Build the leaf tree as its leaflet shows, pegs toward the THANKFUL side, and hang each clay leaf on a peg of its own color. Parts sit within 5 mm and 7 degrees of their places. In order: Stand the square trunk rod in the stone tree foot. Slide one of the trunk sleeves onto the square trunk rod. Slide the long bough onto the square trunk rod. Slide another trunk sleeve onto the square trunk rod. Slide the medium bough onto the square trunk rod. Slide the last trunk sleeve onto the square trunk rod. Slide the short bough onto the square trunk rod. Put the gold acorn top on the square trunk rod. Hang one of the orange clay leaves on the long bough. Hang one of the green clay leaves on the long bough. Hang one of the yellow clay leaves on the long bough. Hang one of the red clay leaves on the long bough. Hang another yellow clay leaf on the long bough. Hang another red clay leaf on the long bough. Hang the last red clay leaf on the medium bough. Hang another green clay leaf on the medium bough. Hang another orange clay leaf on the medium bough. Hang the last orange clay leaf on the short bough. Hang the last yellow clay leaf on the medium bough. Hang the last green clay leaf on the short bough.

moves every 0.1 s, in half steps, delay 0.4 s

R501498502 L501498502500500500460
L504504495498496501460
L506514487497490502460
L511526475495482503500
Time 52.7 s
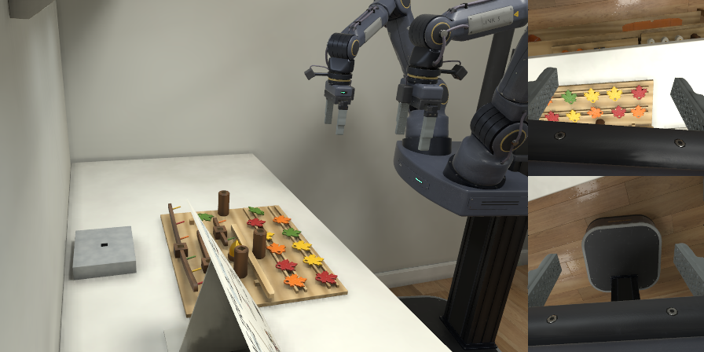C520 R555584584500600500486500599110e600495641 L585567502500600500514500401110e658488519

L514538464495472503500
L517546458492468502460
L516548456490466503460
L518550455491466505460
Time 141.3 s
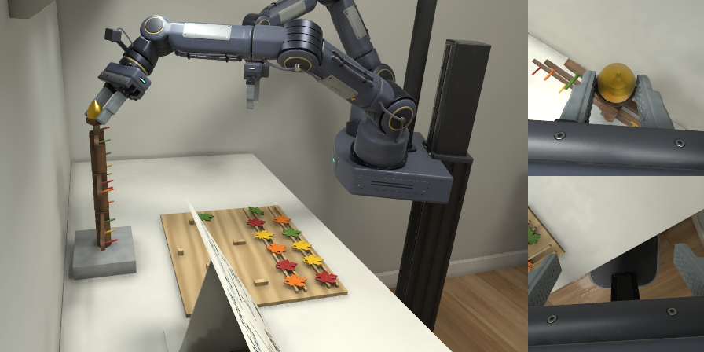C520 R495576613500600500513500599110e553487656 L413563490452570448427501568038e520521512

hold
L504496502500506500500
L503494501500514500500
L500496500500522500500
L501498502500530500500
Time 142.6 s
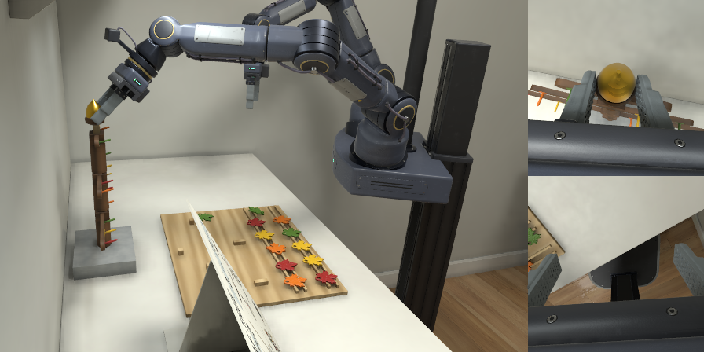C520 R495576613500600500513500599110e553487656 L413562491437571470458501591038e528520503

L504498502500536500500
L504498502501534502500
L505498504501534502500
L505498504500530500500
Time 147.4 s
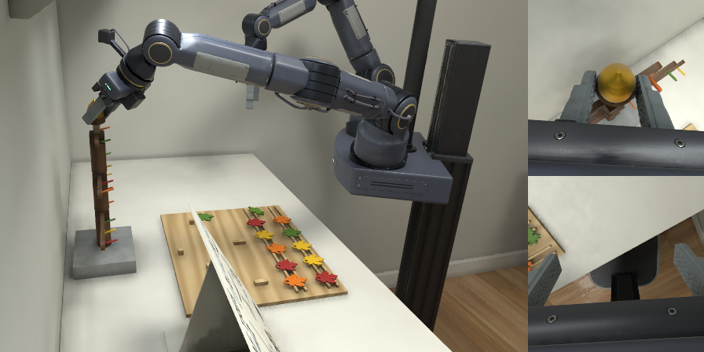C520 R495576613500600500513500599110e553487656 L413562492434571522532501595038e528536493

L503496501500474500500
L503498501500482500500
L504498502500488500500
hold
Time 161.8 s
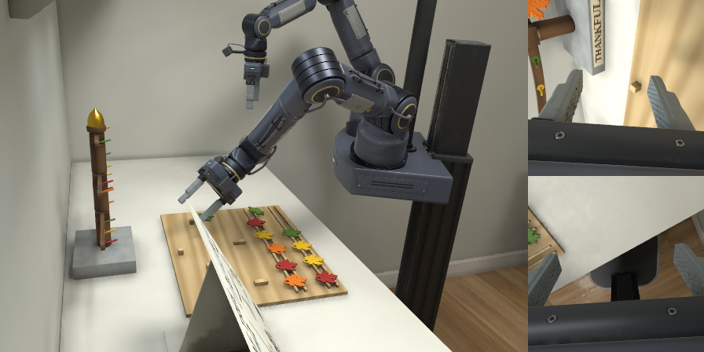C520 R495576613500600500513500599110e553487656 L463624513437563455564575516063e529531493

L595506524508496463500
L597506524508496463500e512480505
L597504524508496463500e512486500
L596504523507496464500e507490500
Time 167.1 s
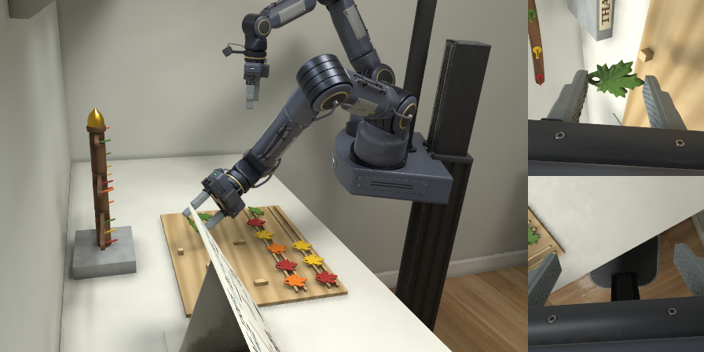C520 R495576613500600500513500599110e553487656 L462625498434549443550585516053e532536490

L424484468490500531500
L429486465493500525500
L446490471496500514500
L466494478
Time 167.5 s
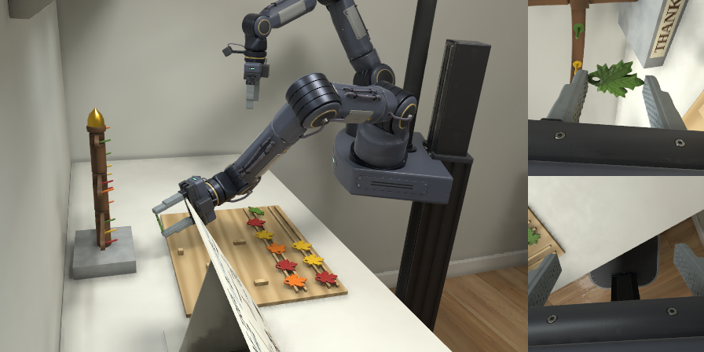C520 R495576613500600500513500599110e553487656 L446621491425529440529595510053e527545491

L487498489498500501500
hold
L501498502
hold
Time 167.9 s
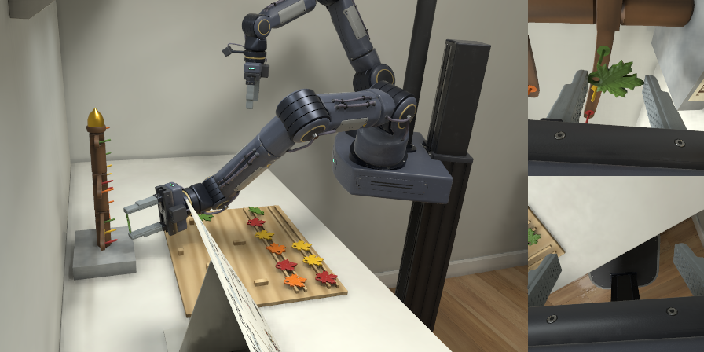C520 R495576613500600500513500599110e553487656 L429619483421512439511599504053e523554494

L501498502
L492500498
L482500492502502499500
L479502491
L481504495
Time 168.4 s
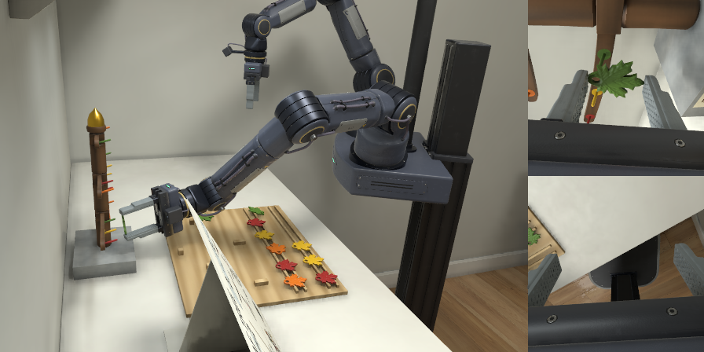C520 R495576613500600500513500599110e553487656 L428619482421511439511599503053e522555494

L482502497
L486500496
L492500498
hold
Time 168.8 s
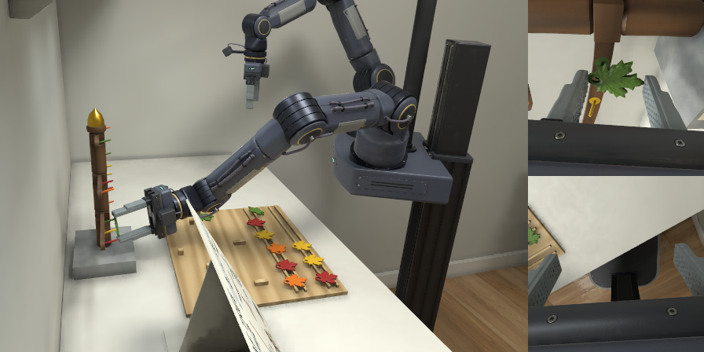C520 R495576613500600500513500599110e553487656 L425620481421512440512599504053e522556495

L503496501
hold
L503496501500500500510
hold
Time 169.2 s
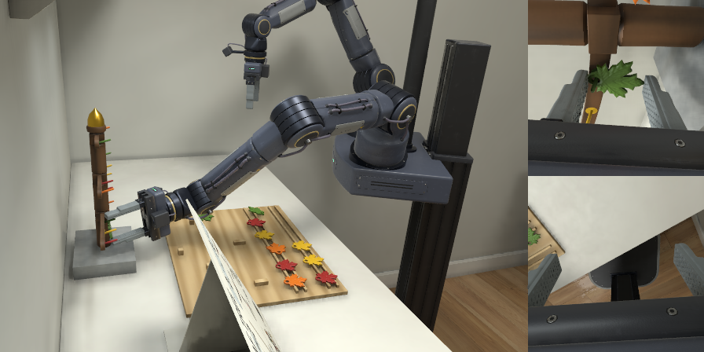C520 R495576613500600500513500599110e553487656 L421621480421512440512599504053e520558496

hold
hold
hold
hold
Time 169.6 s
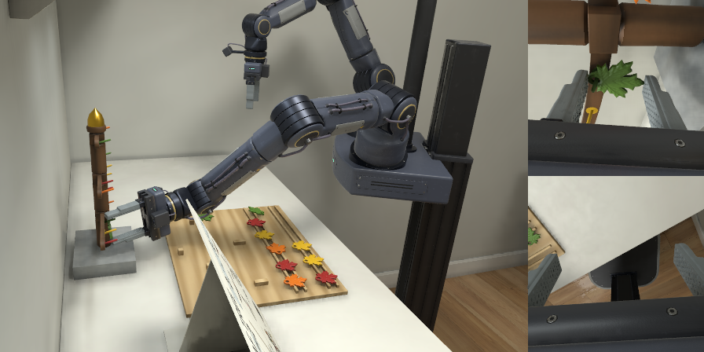C520 R495576613500600500513500599110e553487656 L421621480421512440512599504053e520558496

hold
hold
hold
L518496515
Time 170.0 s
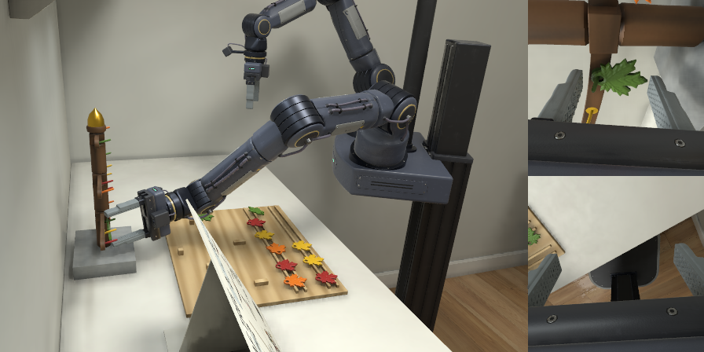C520 R495576613500600500513500599110e553487656 L421621480421512440512599504063e520558496

L537494527e508492491
L560492532501500495500e520476479
L577494534505500485500
L583498524507500475500
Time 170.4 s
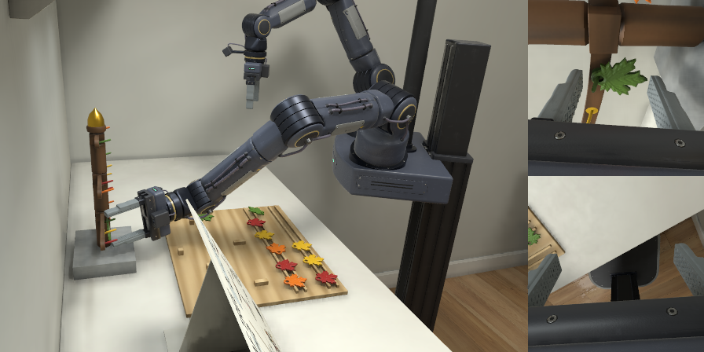C520 R495576613500600500513500599110e553487656 L421620480421512440512599504063e520558496

L581506513509500467500
L580506507510498466500
L583506507512498465500
L582506506511500463500
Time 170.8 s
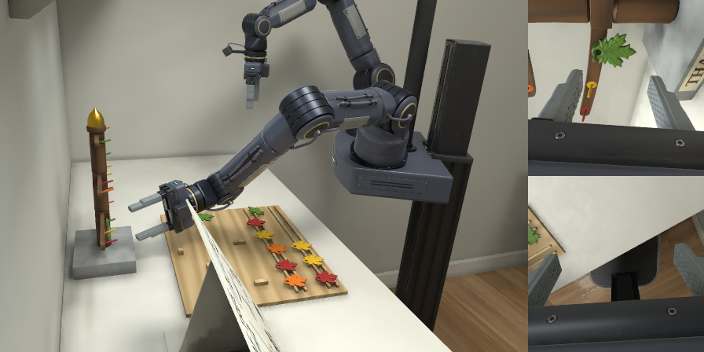C520 R495576613500600500513500599110e553486656 L435620487422520441520598507063e524552492

L582506506511500463500
L583506507511500463500
L583506507512500465500e534446503
L587506507512498465500e535448505
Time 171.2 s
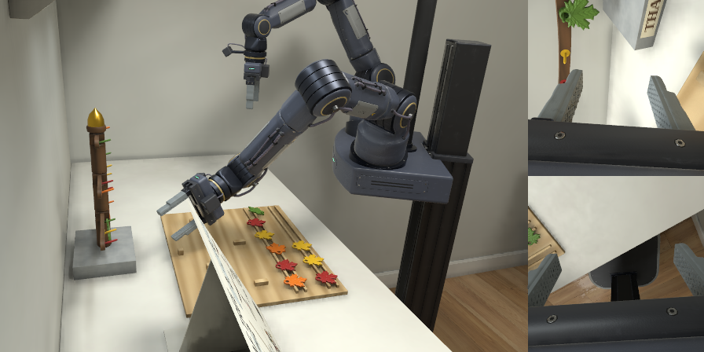C520 R495576613500600500513500599110e553487656 L453622488430543443544589514063e531538489

L587504507511498463500e529448511
L590504508511500463500
L592506507512500465500
L599506507511500463500
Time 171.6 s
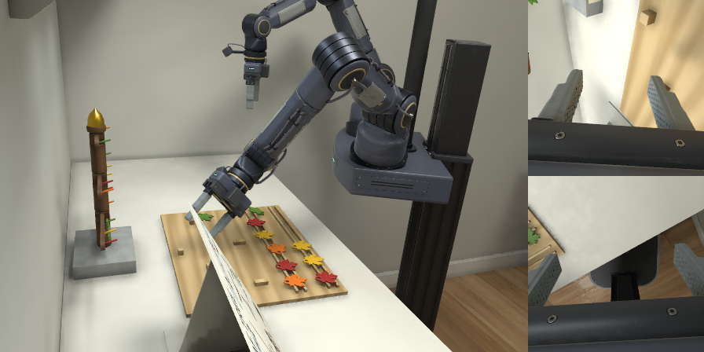C520 R495577613500600500513500599110e553487656 L471623490445565447565573521063e539525489

L600506509509500464500
L603506510510500466500e528468512
L609508508512498465500e530472508
L611508507511498463500e526476508
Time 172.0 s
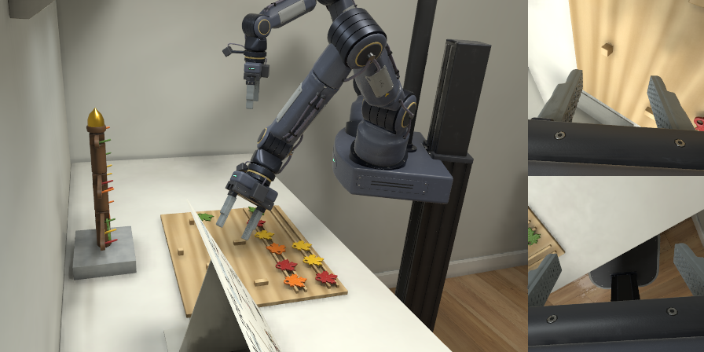C520 R495576613500600500513500599110e553487656 L490625491464581453582551526063e546514491

L609508508512500465500
L606510508510500466500
L596514507510500469500
L562524503507500480500
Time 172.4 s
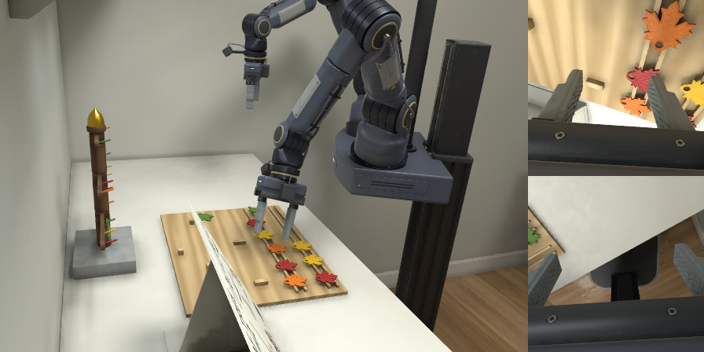C520 R495576613500600500513500599110e553487656 L510626492484590459591529529063e552506494

L531528501
L509518499
L503506501
hold
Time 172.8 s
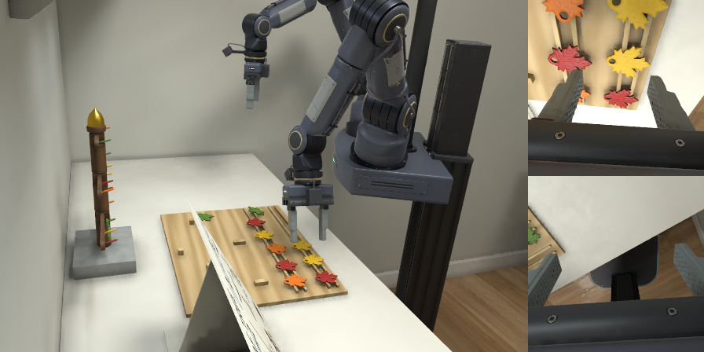C520 R495576613500600500513500599110e553487656 L534629494509594467595502530063e556503495

hold
hold
hold
hold
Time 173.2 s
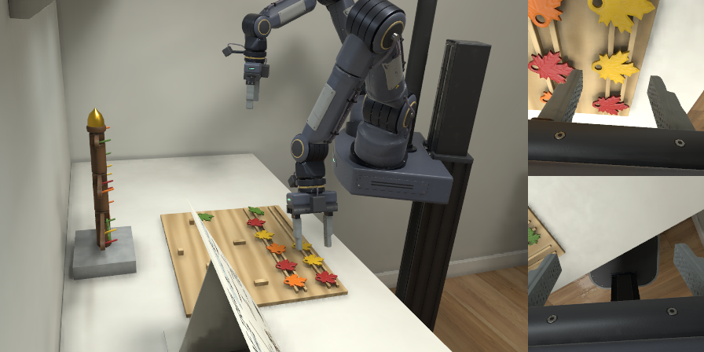C520 R495576613500600500513500599110e553487656 L536633493510594468595500530063e554506493

L501498502
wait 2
L502514496
L506530490
L506532487e493536476
L504528491
L502516496
hold
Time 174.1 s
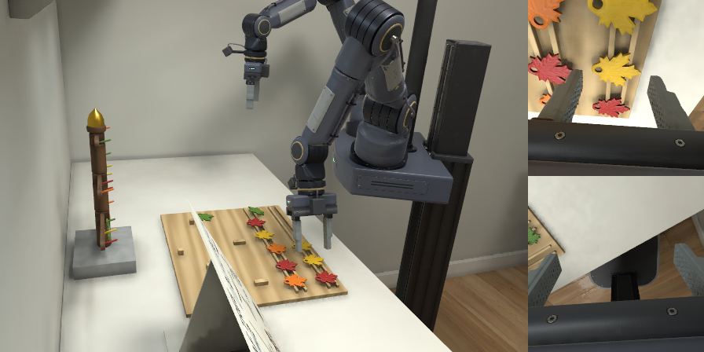C520 R495576613500600500513500599110e553487656 L536636493510594468595500530063e553507492

hold
L504498502500500500486
L503498501
hold
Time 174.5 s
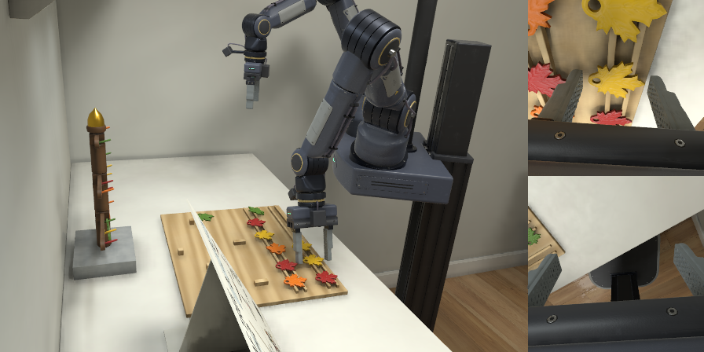C520 R495576613500600500513500599110e553487656 L536641491510594468595500530063e552513488

L501498502
hold
L501498502500500500494
hold
hold
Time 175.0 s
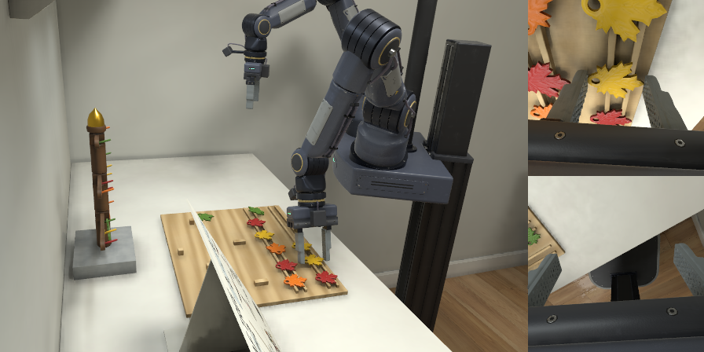C520 R495576613500600500513500599110e553487656 L537641491510594468595500530053e552513488

hold
L498480501
L491462501498500504500
L465462495495500515500
L437472488492500526500
L418478483490500531500
L414482483490500534500e500510493
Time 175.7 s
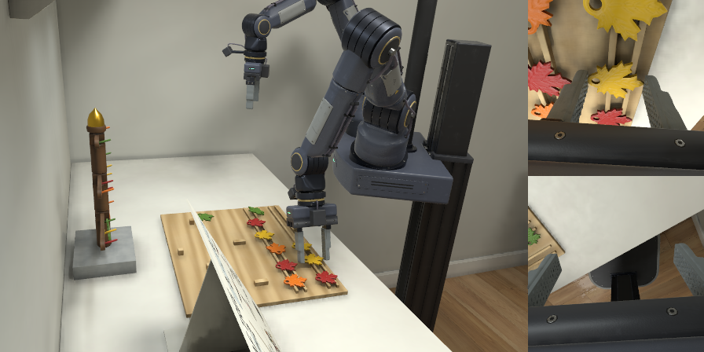C520 R495576613500600500513500599110e553487656 L536639491510594468595500530053e553512489

L412484484488500535500e498518485
L417486484488500535500
L415484485490500534500
L415482485490500534500
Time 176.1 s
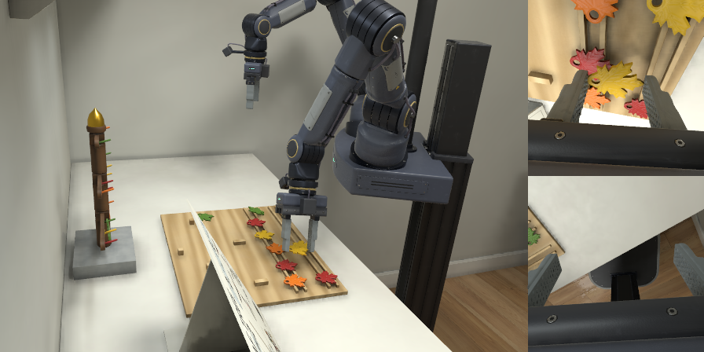C520 R495576613500600500513500599110e553487656 L524633488496593463594517530053e554507492

L415482485488502535500
L414482483488500535500e490544476
L417482484491500536500
L417482484489500537500
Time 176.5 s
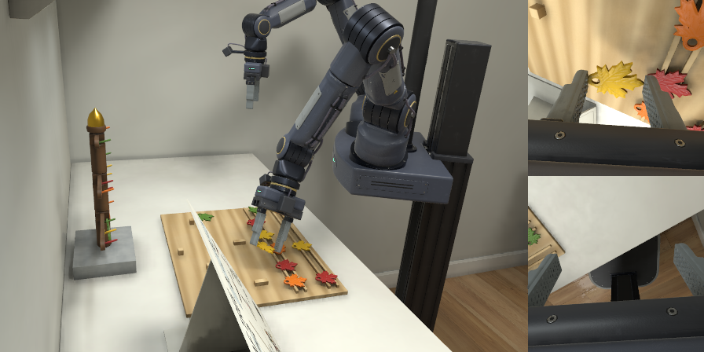C520 R495576613500600500513500599110e553487656 L504630484473585455586542528053e553511489

L418482485488500535500
L420482486489500532500
L419480484488502535500
L422480485488502535500
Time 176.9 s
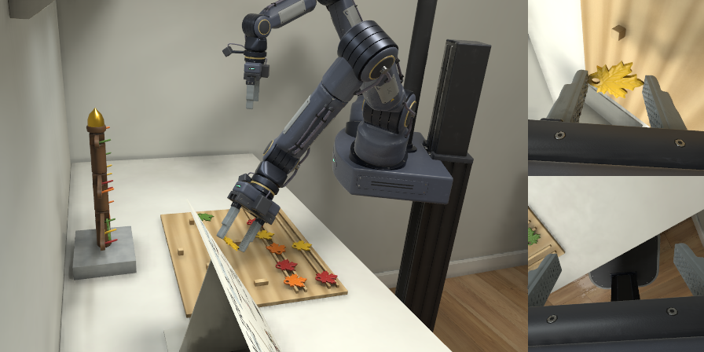C520 R495576613500600500513500599110e553487656 L485626480452572449572565524053e550520485

L426482485490500534500
L426482485490500534500e476564495
L426482485488500535500e476568498
L430484483489500532500e472564504
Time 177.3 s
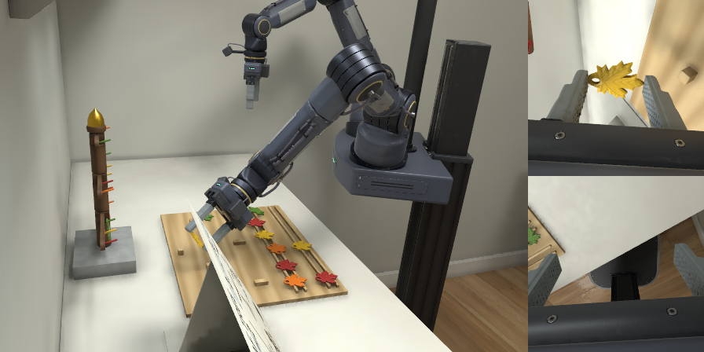C520 R495576613500600500513500599110e553487656 L466623477436552444553583517053e545531482

L431484480489502529500e471560510
L434486478490502527500e474558511
L450492478494500517500e479538512
Re497500499 L467496480e484520509
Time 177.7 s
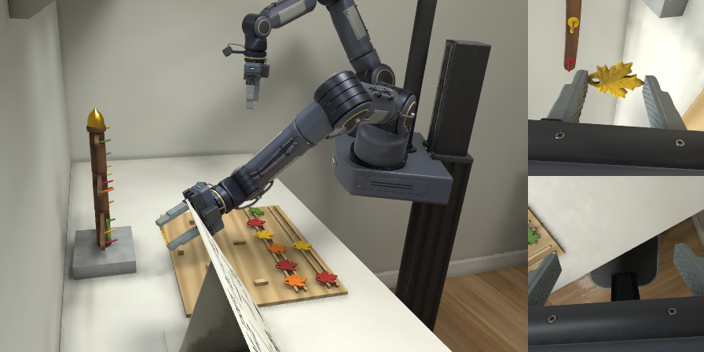C520 R495576613500600500513500599110e553487656 L450619473426530440530595510053e540544481

L485498490
L498494497
L503500501
hold
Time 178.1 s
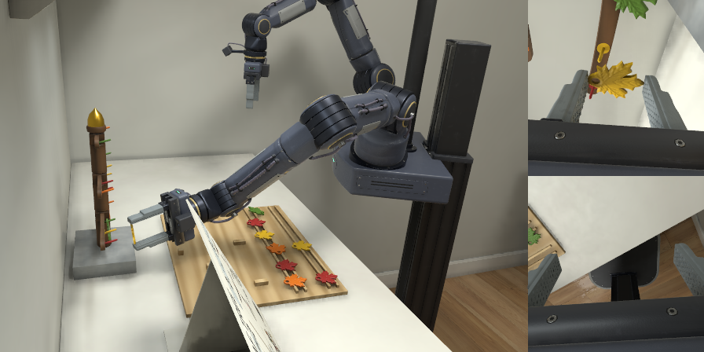C520 R495576613500600500513500599110e553487656 L437617469422513439513599504053e534555484

L500498500
L492500498
L484504496
L481506495501500497500
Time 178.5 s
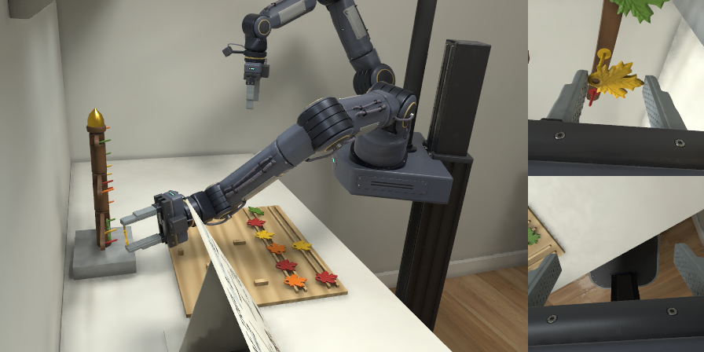C520 R495576613500600500513500599110e553487656 L433617466421512439512599504053e534556484

L479504496
L481502495
L486500496
L493498500
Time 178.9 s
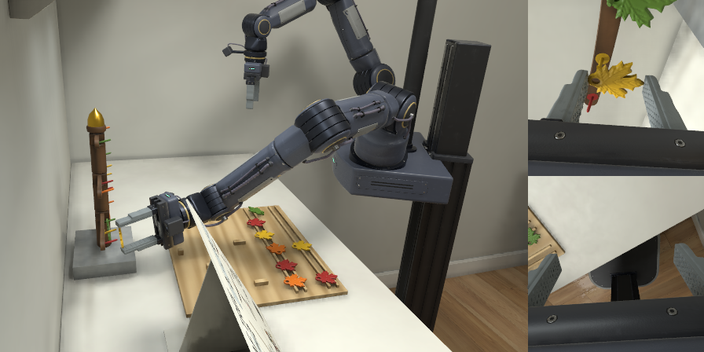C520 R495576613500600500513500599110e553487656 L431618465421512439512599504053e533557485

hold
L503498501
hold
hold
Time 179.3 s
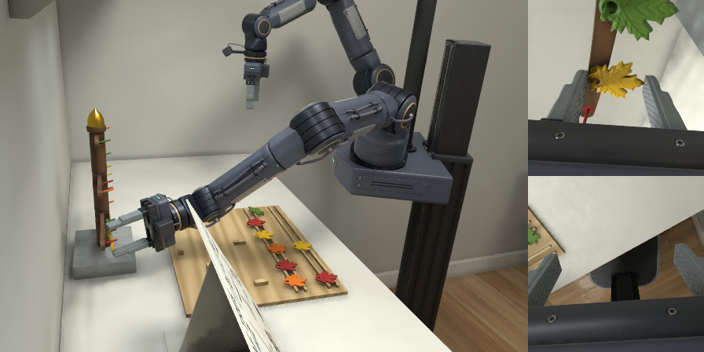C520 R495576613500600500513500599110e553487656 L427619464422513439513599504053e530559487

hold
L501496502500500500510
hold
hold
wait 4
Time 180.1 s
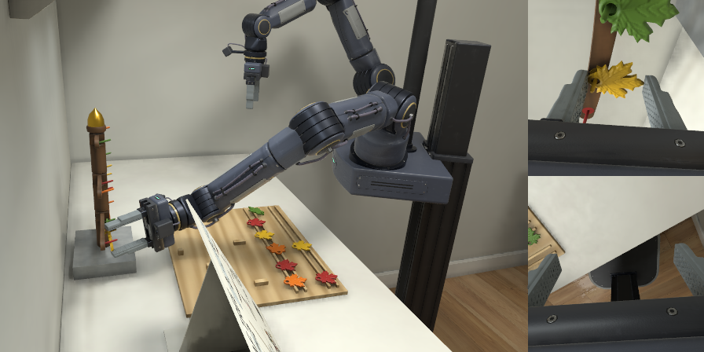C520 R495576613500600500513500599110e553487656 L426619464422513439513599504055e530559487

hold
L520496514
L538494529
L554492545501502495500
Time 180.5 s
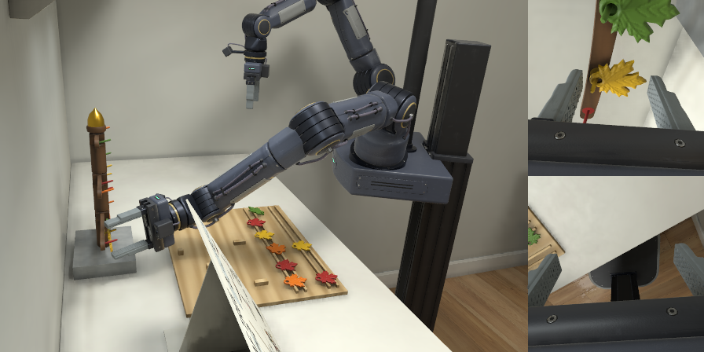C520 R495576613500600500513500599110e553487656 L426619464422513439513599504063e530559487

L565494557506502487500
L567502563510502478500
L563508565512502470500
L559510563513502467500
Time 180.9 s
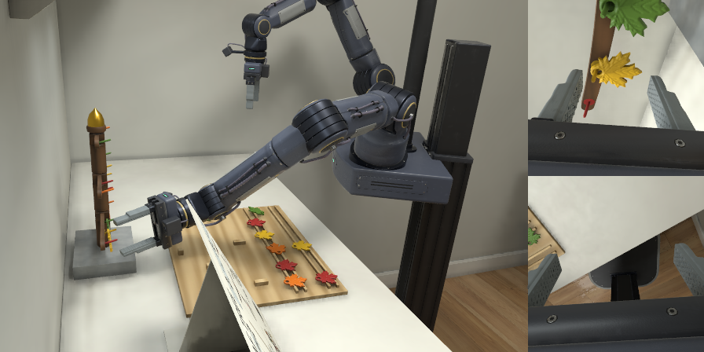C520 R495576613500600500513500599110e553487656 L430619467422513439513599504063e531557486

L560510564515502466500
L560508564515502466500e508454507
L561508566515504466500e506456510
L563510565515504466500
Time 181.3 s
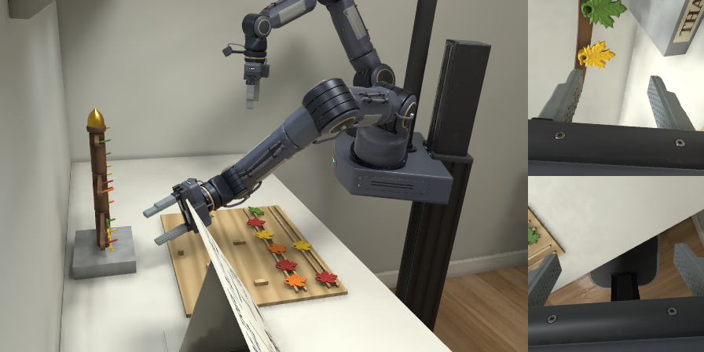C520 R495576613500600500513500599110e553487656 L445619482425533443532594512063e535546484

L560508564515502466500
L559508563515502466500
L559508563515504466500
L558508561515504466500e500472516
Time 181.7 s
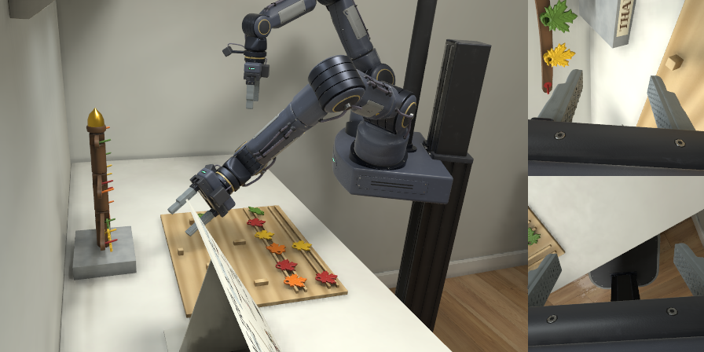C520 R495576613500600500513500599110e553487656 L459622495435557450555581520063e537535485

L557506559515502466500
L560508560515502466500
L557506559515504466500
L555506556515504466500
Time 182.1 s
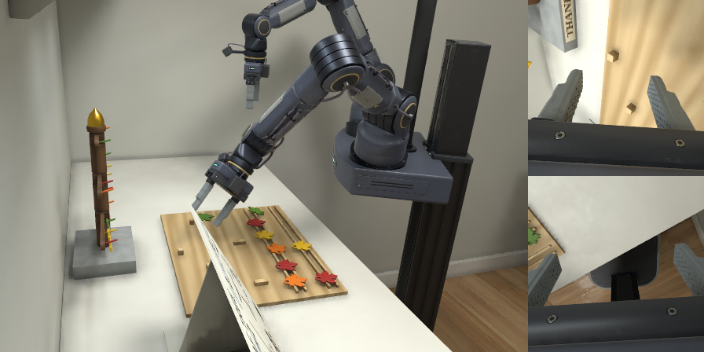C520 R495576613500600500513500599110e553487656 L471624508450576458573563526063e537526490

L558504556515502466500e492498507
L557504555515502466500e490506503
L558506556515504466500e488512503
L554508554514504469500
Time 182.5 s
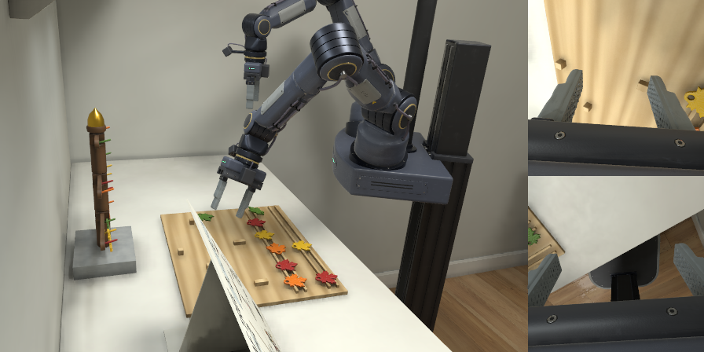C520 R495576613500600500513500599110e553487656 L482626519468589467586542530063e537521493

L550512547513502471500
L534522531508500482500
L514528513502500492500
L505520504
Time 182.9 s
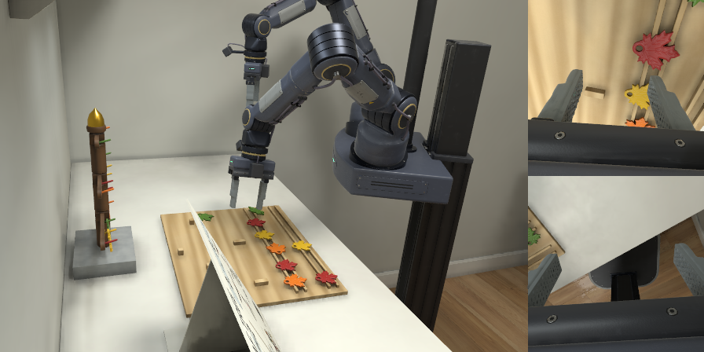C520 R495576613500600500513500599110e553487656 L496627532494597479594513531063e535521494

hold
hold
hold
L503514498
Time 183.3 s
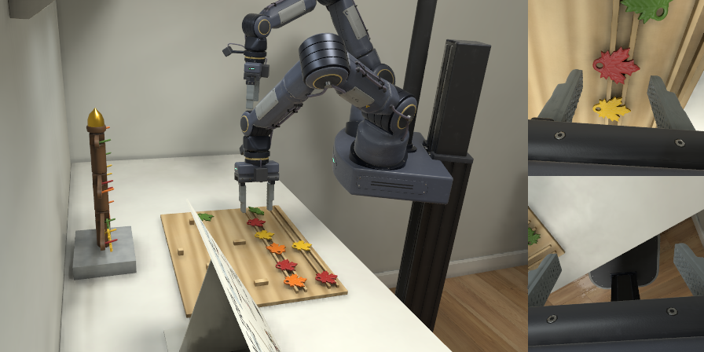C520 R495576613500600500513500599110e553487656 L502633538505598483595500530063e531526495

L504532495
L504536495
L505530497
L503516498
hold
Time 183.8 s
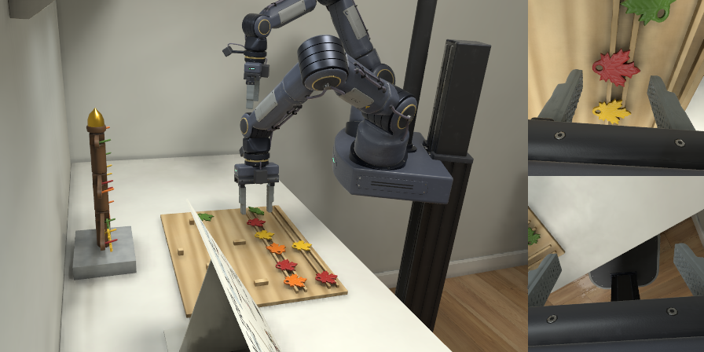C520 R495576613500600500513500599110e553487656 L502633538505598483595500530063e530527495

L501498502
L501498502500500500486
hold
hold
